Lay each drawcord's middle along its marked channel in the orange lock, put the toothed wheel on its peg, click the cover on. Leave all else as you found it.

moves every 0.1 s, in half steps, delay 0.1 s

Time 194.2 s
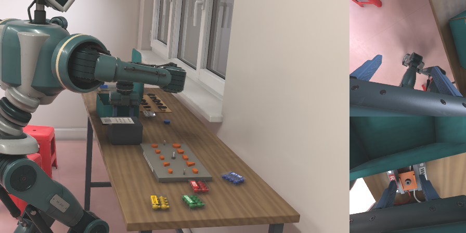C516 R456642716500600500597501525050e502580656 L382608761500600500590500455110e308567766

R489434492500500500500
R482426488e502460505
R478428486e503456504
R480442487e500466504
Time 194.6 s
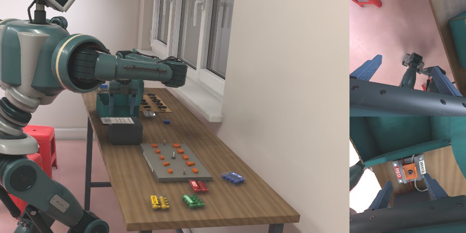C516 R454629715500600500597500525070e502574657 L382608761500600500590500455110e308567766

R485460490
R490478493
hold
hold
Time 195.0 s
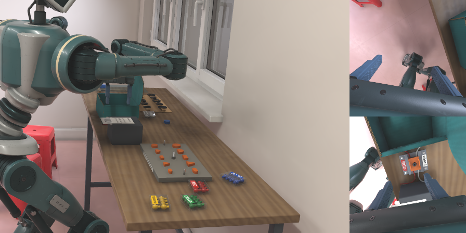C516 R451620713500600500597500525070e502569657 L382608761500600500590500456110e308567766

hold
hold
hold
hold
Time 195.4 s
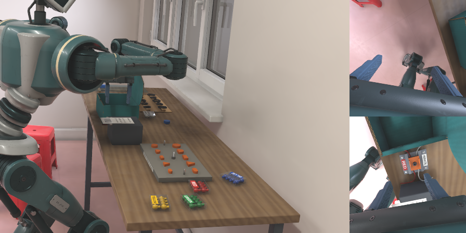C516 R451620712500600500597500525070e502569657 L382608761500600500590500455110e308567766

hold
hold
hold
hold
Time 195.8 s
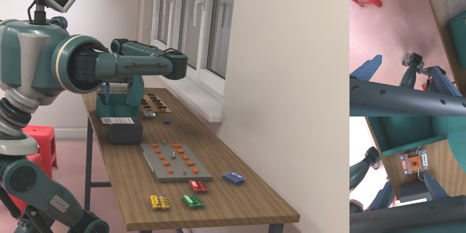C516 R451620712500600500597500525070e502569657 L382608761500600500590500455110e308567766

done
